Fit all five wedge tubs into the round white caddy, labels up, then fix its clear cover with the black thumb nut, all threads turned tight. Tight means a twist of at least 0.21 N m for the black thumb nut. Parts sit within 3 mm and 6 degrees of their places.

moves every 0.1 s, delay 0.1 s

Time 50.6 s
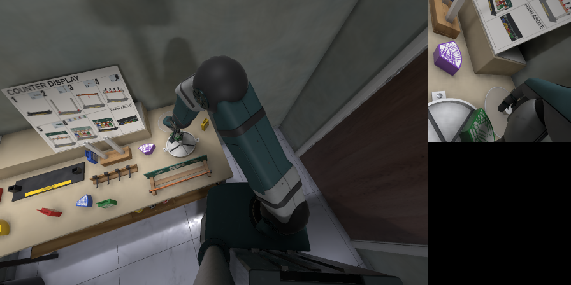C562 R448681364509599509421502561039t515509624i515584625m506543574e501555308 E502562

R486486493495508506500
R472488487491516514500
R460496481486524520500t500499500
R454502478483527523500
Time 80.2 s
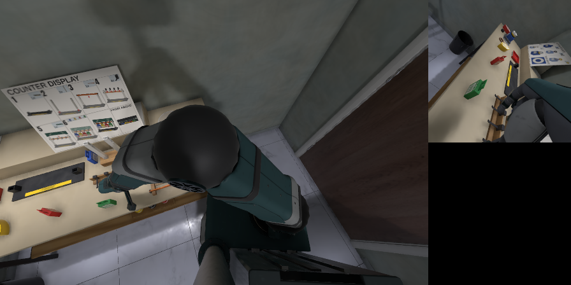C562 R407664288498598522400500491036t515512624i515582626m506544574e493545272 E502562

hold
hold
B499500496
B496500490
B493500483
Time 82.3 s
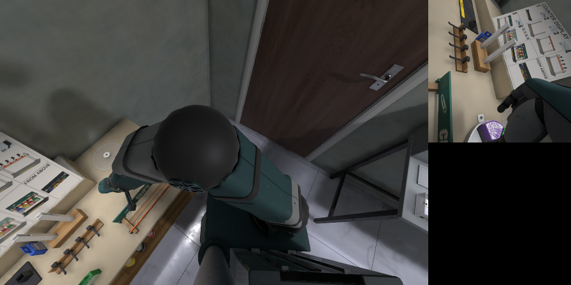C562 R407664288497598522400499491036t515512624i515582626m506544574e493545272 E502562

B464503416
B464503417
B464503418
B465503419
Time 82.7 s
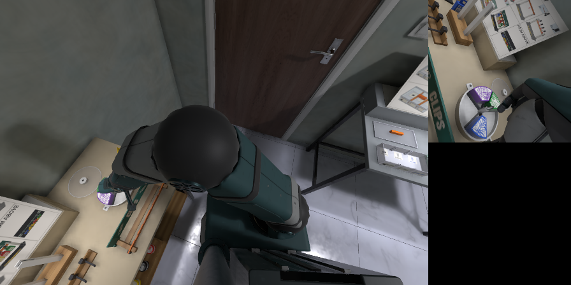C562 R407664288497598522400499491036t515512624i515582626m506544574e493545272 E502562

B466503422
B468503425
B469503429
B471502433
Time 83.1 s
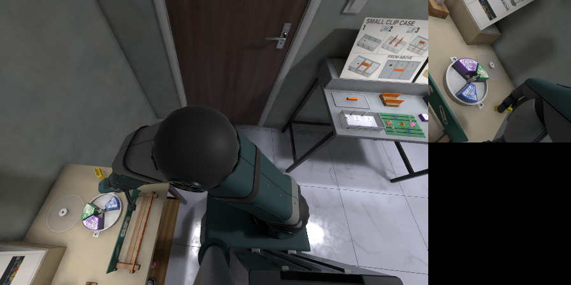C562 R407664288497598522400499491036t515512624i515582626m506544574e493545272 E502562

B473502438
B475502441
B477502446
B479502452
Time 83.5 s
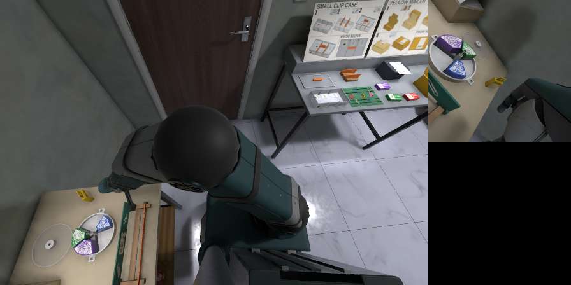C562 R407664288497598522400499491036t515512624i515582626m506544574e493545272 E502562

B482502458
R500500500 B485501464
B488501471
R500500500 B490501476
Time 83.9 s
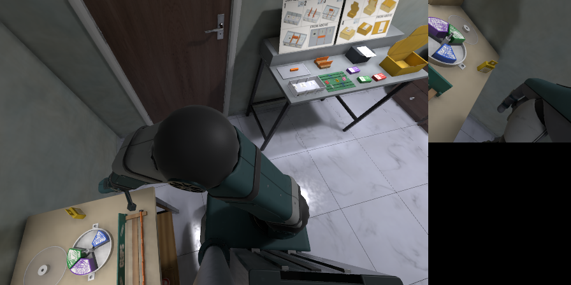C562 R407664288497598522400499491036t515512624i515582626m506544574e493545272 E502562

B493501483
R500500499 B496501490
B498501496
B494501502
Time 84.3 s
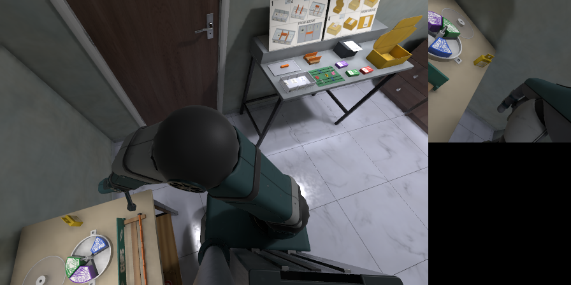C562 R407664288497598522400499491036t515512624i515582626m506544574e493545272 E502562

B486501511
B478501522
B470500533
R500499499 B462499542
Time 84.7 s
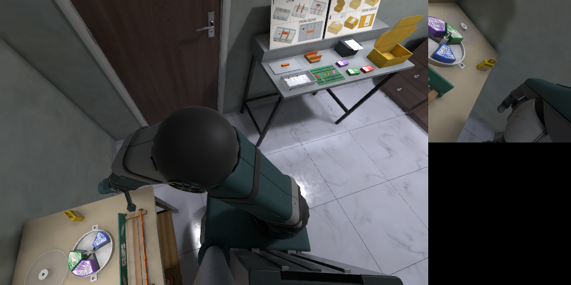C562 R407664287497598521400499491036t515512624i515582626m506544574e493545272 E502562

B455498548
R500499498 B448498553
B443497558
B438496563
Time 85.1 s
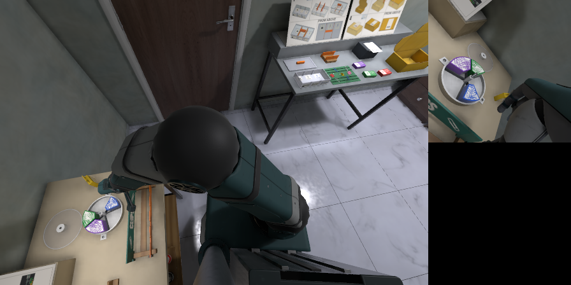C562 R407664287497598521400499491036t515512624i515582626m506544574e493545272 E502562

B434495565
R501500499 B431495566
B429494566
R501500500500500500500 B428494566
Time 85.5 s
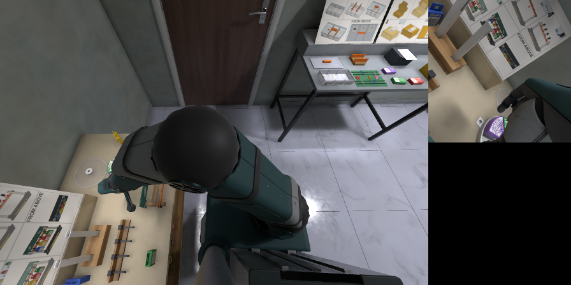C562 R407664287497598521400499491036t515512624i515582626m506544574e493545272 E502562

R500499499 B429494563
B429494562
B431494559
B435495554
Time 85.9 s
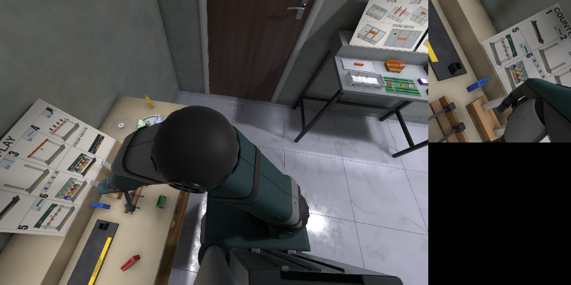C562 R407664287498598521400500491036t515512624i515582626m506544574e493545272 E502562

B439496549
B444496546
R501500500 B449496542
R501500500 B456497535
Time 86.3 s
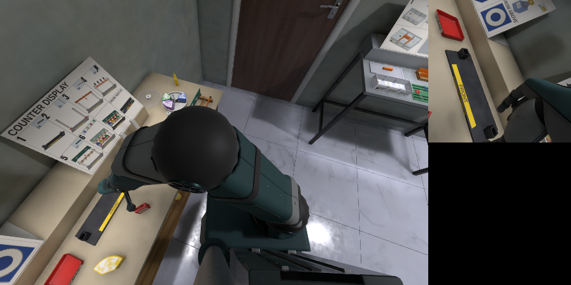C562 R407664287498598521400499491036t515512624i515582626m506544574e493545272 E502562

B464498528
B471498522
R500500501 B479498516
R500500501 B487498508
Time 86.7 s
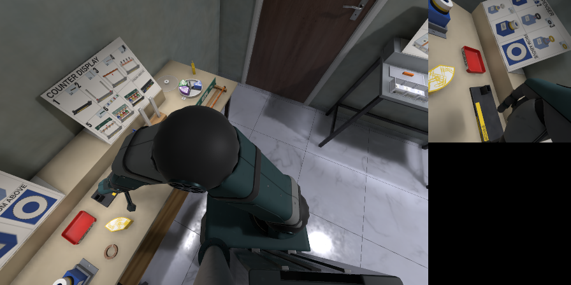C562 R407664288498598522400499491036t515512624i515582626m506544574e493545272 E502562

B496498503
B503498506
B509499518
R500500499 B514499533
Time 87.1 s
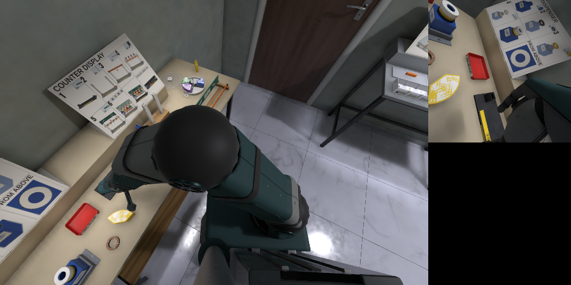C562 R407664288498598522400499491036t515512624i515582626m506544574e493545272 E502562

R500500498 B519499546
B524500557
B528501568
B531501577
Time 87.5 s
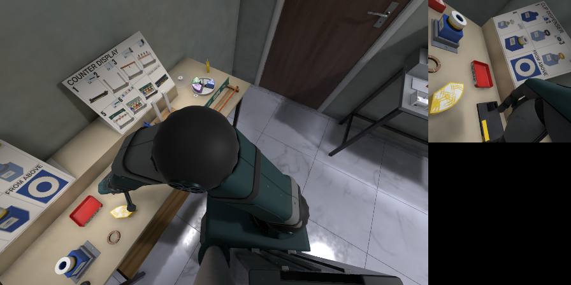C562 R407664287497598521400499491036t515512624i515582626m506544574e493545272 E502562

R500500499 B535502583
B537503588
B539504591
B540504591
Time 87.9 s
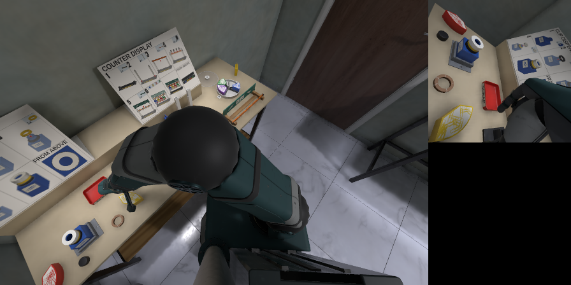C562 R407664287497598521400499491036t515512624i515582626m506544574e493545272 E502562

B539504589
B538504586
B537504582
B535504575
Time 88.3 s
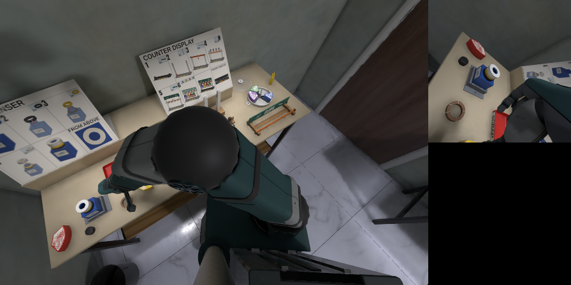C562 R407664287497598521400499491036t515512624i515582626m506544574e493545272 E502562

B532504567
B527503556
B522503546
R500499500 B517502535
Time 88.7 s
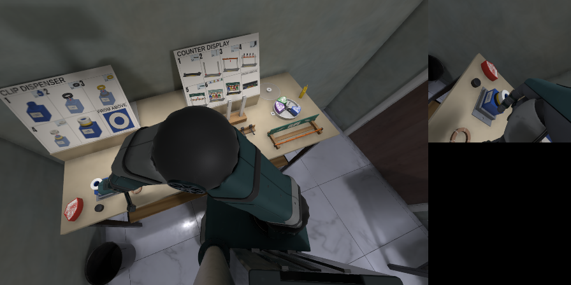C562 R407664287497598521400499491036t515512624i515582626m506544574e493545272 E502562

B512502523
R500500501 B507502511
hold
hold
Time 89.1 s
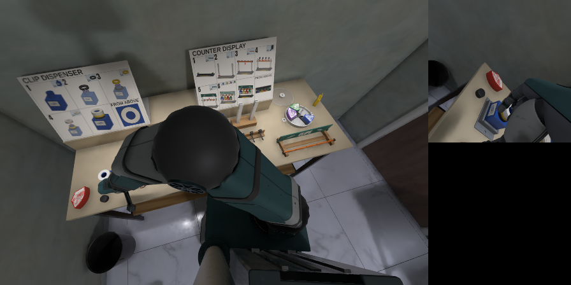C562 R407664288498598521400499491036t515512624i515582626m506544574e493545272 E502562

hold
hold
R488503500499500500500t500496500i500504500 B500500500
R475507499498501500500
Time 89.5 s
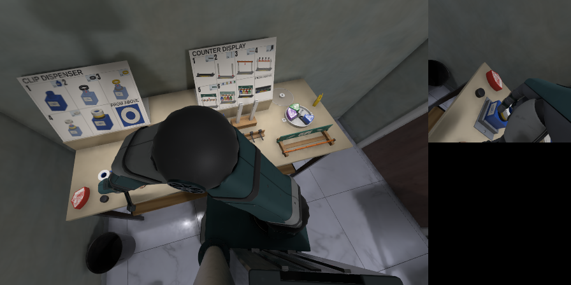C562 R407664288497598521400499491036t515512624i515582626m506544574e493545272 E502562

R463511498t500497500
R456513497498500500500
R453514496
R452514496499499500500
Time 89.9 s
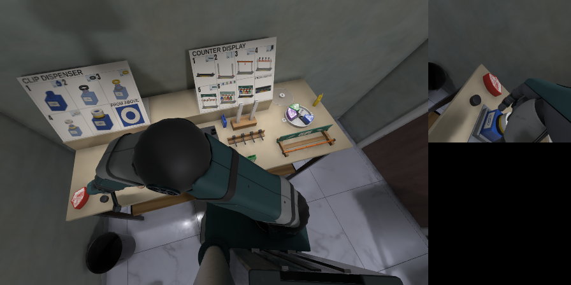C562 R393669287498598519400500492041t515508625i515585626m506544574e483553273 E502562

R452514496
R452514496499500501500
R451514496499500501500
R451514495499500501500
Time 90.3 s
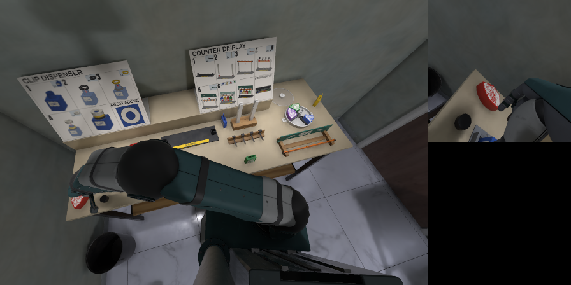C562 R372675286499598517400501491041t515508625i515586626m506544574e470569273 E502562

R451514496499500501500
R453514497499501501500
R463511497498501501500
R475507497499501501500
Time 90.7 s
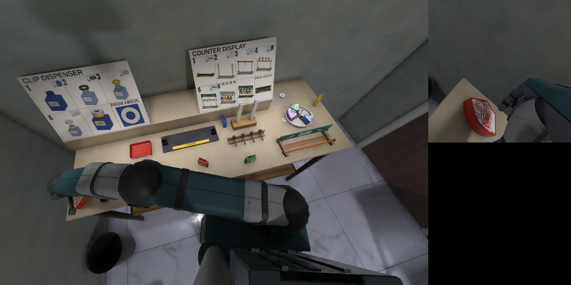C562 R351681284500599515400501492041t515508625i515586626m506544574e460593273 E502562

R488503499
R496501500
R499500500500501501500
hold
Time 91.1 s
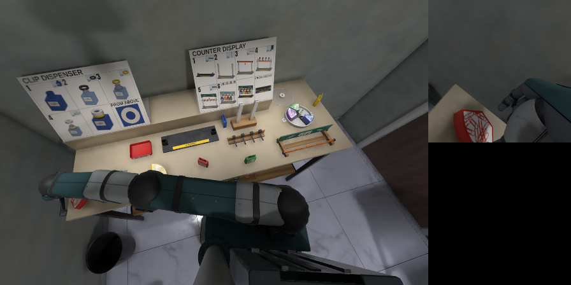C562 R345683284500599514400501493041t515508625i515586626m506544574e458606272 E502562

hold
R501504499500500500500
R501510499
R500514499
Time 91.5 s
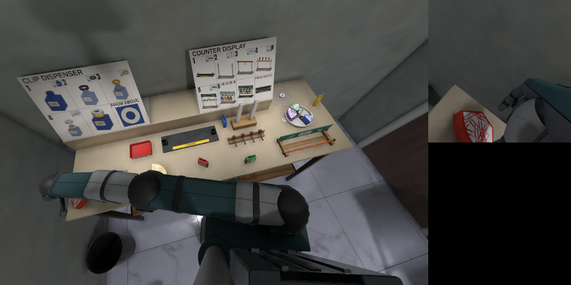C562 R344684283499599514400500493041t515508625i515586626m506544574e458606272 E502562

R500514500
R500515500
R500514500
R500512500
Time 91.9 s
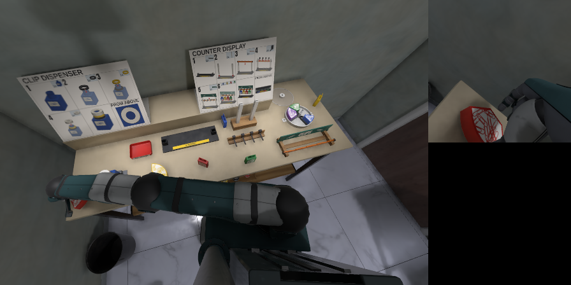C562 R344690283499599514400500493041t515508625i515586626m506544574e458612272 E502562

R500507500
R501504500
hold
hold
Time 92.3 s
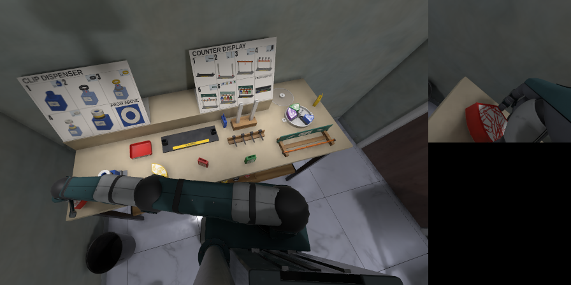C562 R345694283499599514400500493041t515508625i515586626m506544574e458615272 E502562

hold
Rt500505500i500497500
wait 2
Rt500504500i500497500
Ri500497500
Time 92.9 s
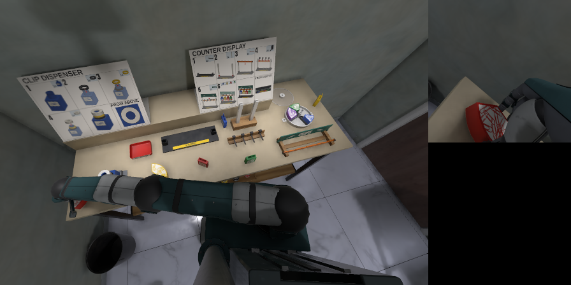C562 R345694283499599514400500493036t515512625i515583626m506544574e458615272 E502562

Rt500503500i500496500
Rt500503500i500495500
Rt500504500i500494500
Rt500499500i500498500
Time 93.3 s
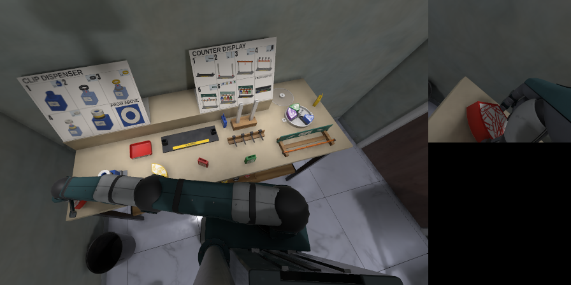C562 R345694283499599514400500493031t515515625i515579626m506544574e458615272 E502562

Rt501503499i501496499
Rt501508499i501492499m500500497
Rt501510499i501491499
Rt501510499i501490499m500500497
Rt501510499m500500497
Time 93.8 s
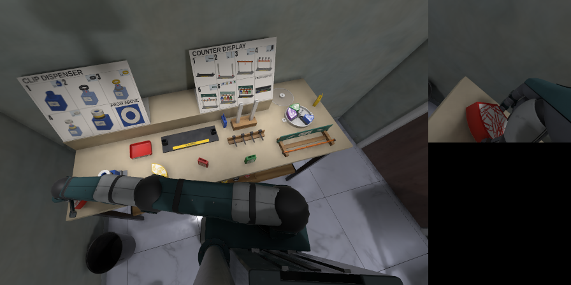C562 R345694283499599514400500493029t515516624i515577626m506544572e458615272 E502562

Rm500500497
Rt500510499m500500497
hold
R500499500502497501500m500500497
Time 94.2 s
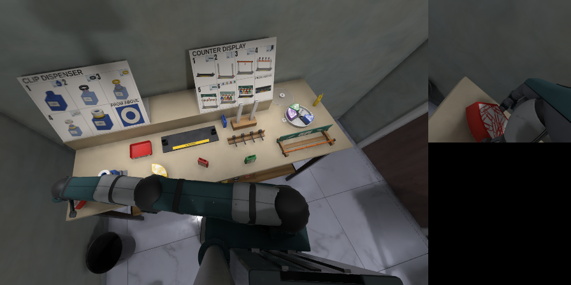C562 R345694283499599514400500493029t515516624i515577626m506544568e458615272 E502562

R500499499506493501500
R501500498509489501500
R502501497511486502500t501510499m500500497
R501500497512485503500
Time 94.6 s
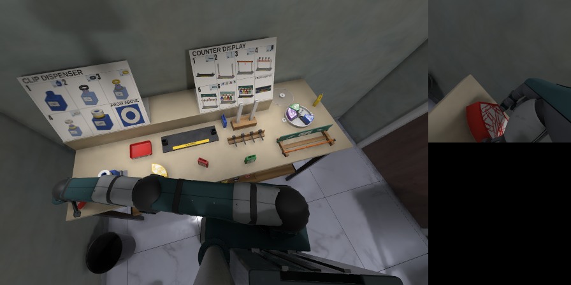C562 R345694283495597523402500481029t515516624i515577626m506544565e458613272 E502562

R502500498512486504500
R502500498512486504500
R502501498513486505500
R502501499512488505500
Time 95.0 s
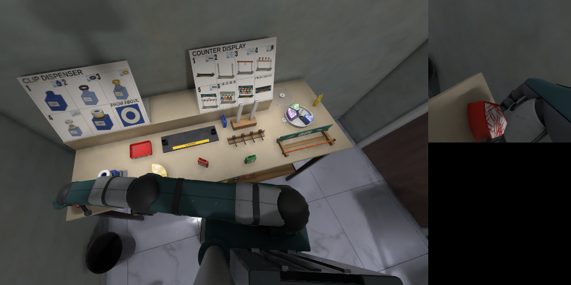C562 R345694283483591538408500460029t515516624i515577626m506544563e458606270 E502562

R503501499510490505500
hold
R500500500499501499500
R499499501494506497500
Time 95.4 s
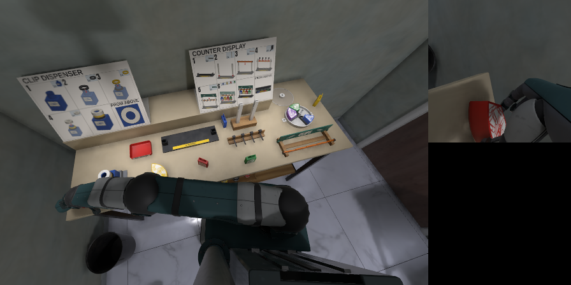C562 R345694283474585545413500450029t515516624i515577626m506544563e458602270 E502562

R499499502492508496500
R499499501492508496500
R499499501493508497500
R499496501494506498500
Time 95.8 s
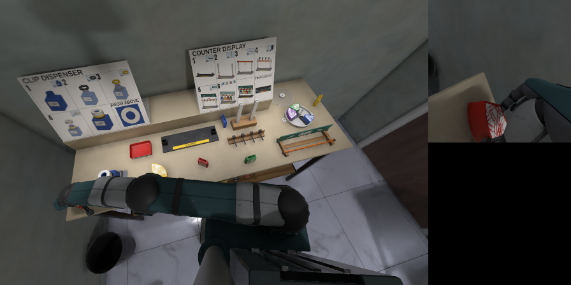C562 R345694283483591538408500460029t515516624i515577626m506544563e458605270 E502562

R500490501497503499500
R501477501
R501463501500500500500
R505451502500500499500
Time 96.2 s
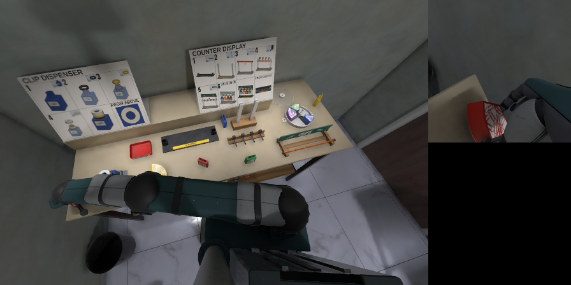C562 R345687283486593535407500464029t515516624i515577626m506544563e458603271 E502562

R512446504500501498500
R522447509499502496500
R535455514499503494500
R545466518499503492500
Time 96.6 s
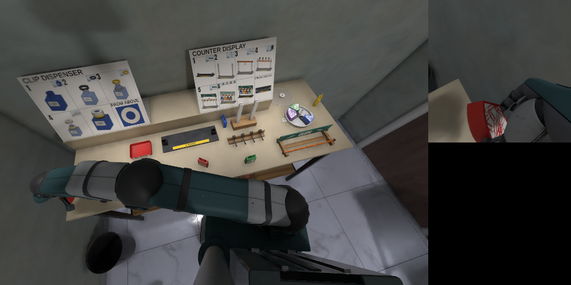C562 R352665286490593535406503466029t515516624i515577626m506544563e463584271 E502562

R551476520499504490500
R554484522498505490500
R556489523498506490500
R557492524498506489500
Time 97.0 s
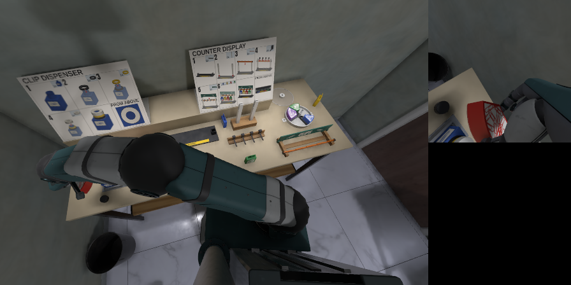C562 R374656294503594533405513472029t515516624i515577626m506544563e475563274 E502562

R557495524498506489500
R556497524498506490500
R557498525497507490500
R557499525497508490500
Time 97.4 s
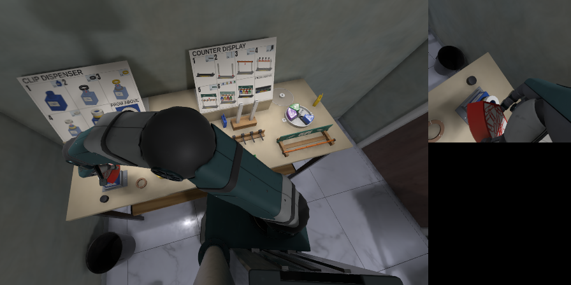C562 R399654303519594529406526480029t515516624i515577626m506544563e486551277 E502562

R557500525497508491500
R558501525497509492500
R558502525497509492500
R558502525497510492500
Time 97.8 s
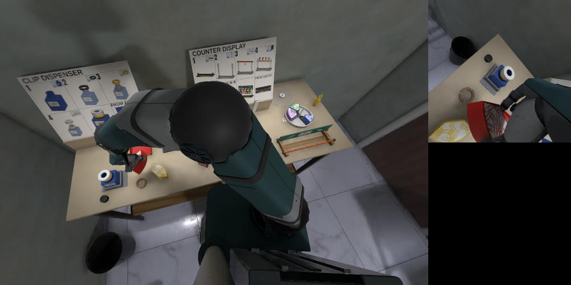C562 R423654313533592522407536490029t515516624i515577626m506544563e497544280 E502562

R558503525497511493500
R558503525497512494500
R558503526497512495500
R559504526497513495500
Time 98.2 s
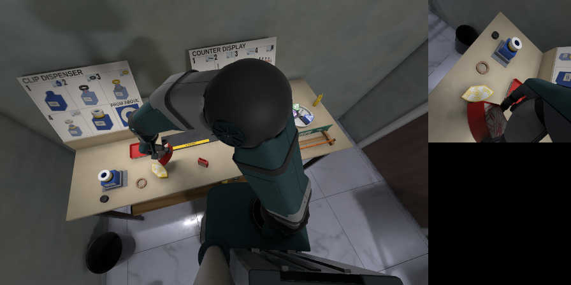C562 R448655322544589512410544504029t515516624i515577626m506544563e507539283 E502562

R559505526497515496500
R559504526498515497500
R559504526498516498500
R560505526498517498500
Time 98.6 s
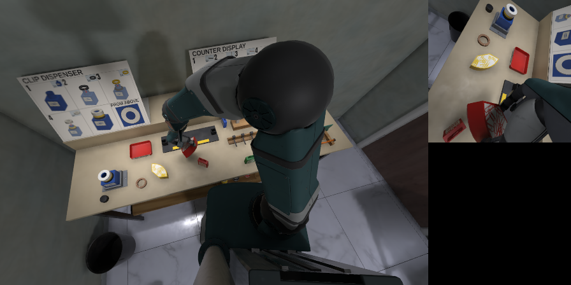C562 R473656332549587499415548521029t515516624i515577626m506544563e517536286 E502562

R560505526499518499500
R560505526500518500500
R561505525501519500500
R562506525501519500500
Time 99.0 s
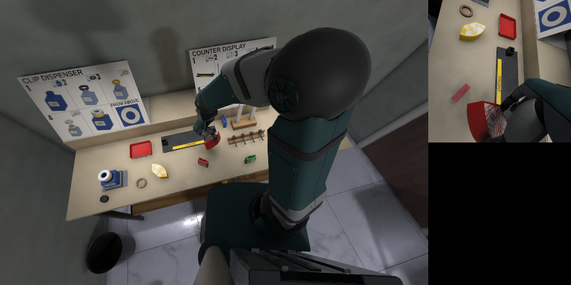C562 R497659341547587484424549543029t515516624i515577626m506544563e526534288 E502562

R562506526502519501500
R562506525503520501500
R562506524504519501500
R563506524505519501500
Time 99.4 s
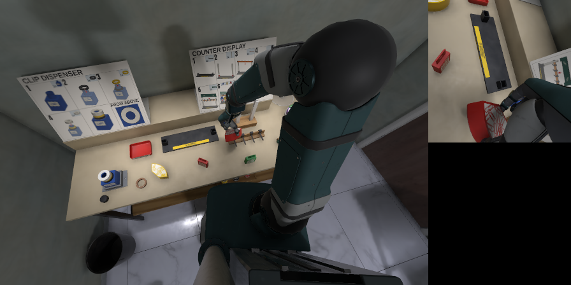C562 R522661351540588474439547564029t515516624i515577626m506544563e534534292 E502562

R563507524506518500500
R563507523507517500500
R563507522508517500500
R563507522508516499500
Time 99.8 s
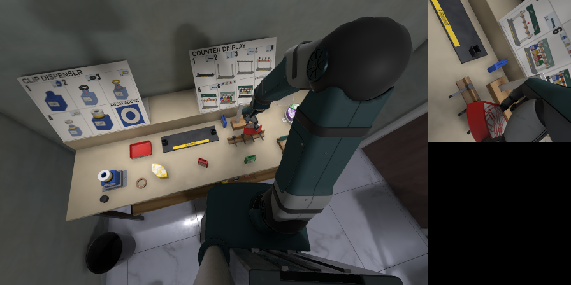C562 R546664361532591472459540582029t515516624i515577626m506544563e542536297 E502562

R563508522509515498500
R563509522510514498500
R562509521510513497500
R562509520510512496500
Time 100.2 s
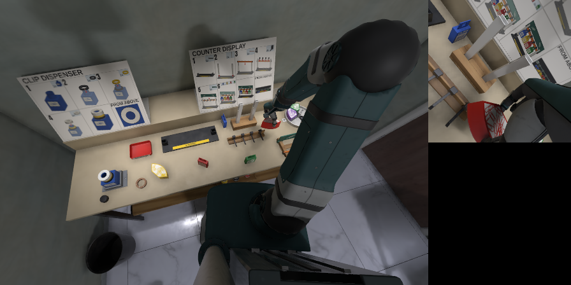C562 R571668370528593477479529593029t515516624i515577626m506544563e551539303 E502562

R561510520510511496500
R560511520511510495500
R560512520511510495500
R559514520511509494500
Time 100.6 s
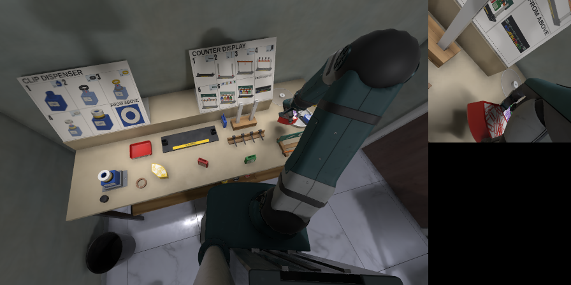C562 R596672380530594486496516599029t515516624i515577626m506544563e562545309 E502562

R558517519511508494500
R549518516510507494500
R533517511507504496500
R518513505504502497500
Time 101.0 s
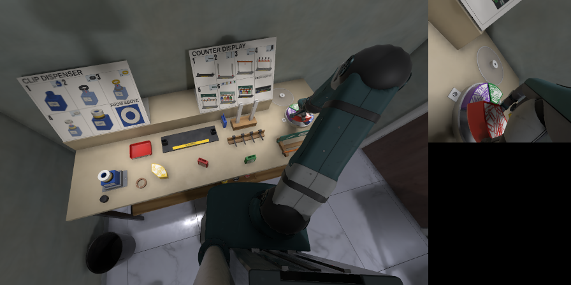C562 R617679388535593496508502600029t515516624i515577626m506544563e573555316 E502562

R508506502
hold
hold
hold
R500502500
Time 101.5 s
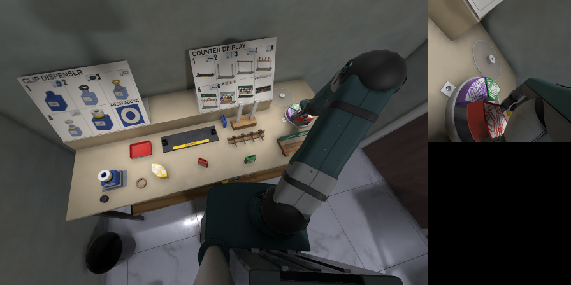C562 R620681389537593497509499600029t515516624i515577626m506544563e576559318 E502562

R500504500
R500505500
R500505500
R500505500499500501500
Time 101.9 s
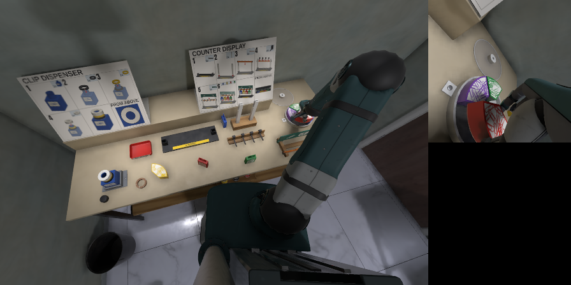C562 R620683389537593497509499600029t515516624i515577626m506544563e576560319 E502562

R500505500
R500505500
R500506500
R500506500
